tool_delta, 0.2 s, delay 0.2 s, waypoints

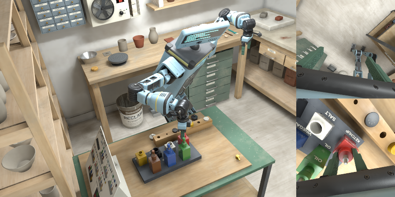R 95 1119 1166, 0 100 0, 20 0 98, 35. L 660 960 1883, 0 100 0, -60 0 -80, 110. Base. Camera 1238, -6 58 81, 99 10 0

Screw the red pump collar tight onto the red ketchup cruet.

R501500502500500500511 L500500500 B500500500
